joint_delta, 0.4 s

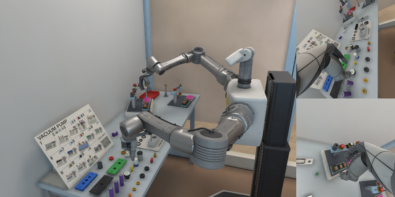R joints 100 70 -93 104 75 -79 92, 713 -323 1013, -6 5 -100, 82 -57 -7, 46, tips 14 20 134, 25 82 135, 7 82 135, -11 43 71. L joints 55 97 -51 120 112 -50 -20, 545 377 932, 0 0 -100, -59 81 0, 18, tips 15 -27 134, 17 -75 135, 7 -47 80, -11 -44 71. Torso joints 598. Base. Camera 145 1240 1583, 31 -88 -36, -95 -31 -5

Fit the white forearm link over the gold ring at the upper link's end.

R485405501457464562451501t500500500i500500500m500500500r500500500 L500500500500501500500501t500500500i500500501m500500500r500500500 B500500500
